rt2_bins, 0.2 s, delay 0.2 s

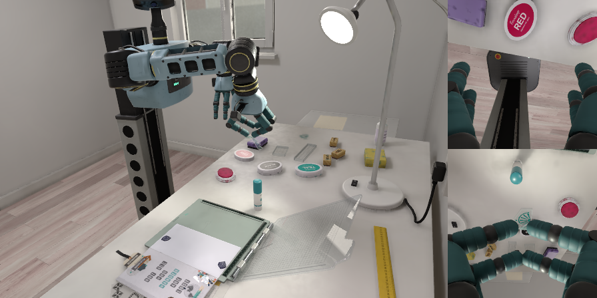R 532 -377 232, 3 28 -96, -100 10 0, 7, tips 19 -11 110, 19 12 110, -19 7 108, -19 -7 108. L 341 -69 194, 0 0 -100, 0 -100 0, 112, tips 19 66 131, 19 -66 131, -19 -66 131, -19 66 131. Camera 740 -1108 535, -34 84 -41, 94 35 -6

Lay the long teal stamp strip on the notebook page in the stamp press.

0 126 112 128 128 128 99 255 128 128 128 128 128 128 128 128 128 128 128 128 128 128 128 128 128 128 0 128 128 128 128 128 128 128 128 128 128 128 128
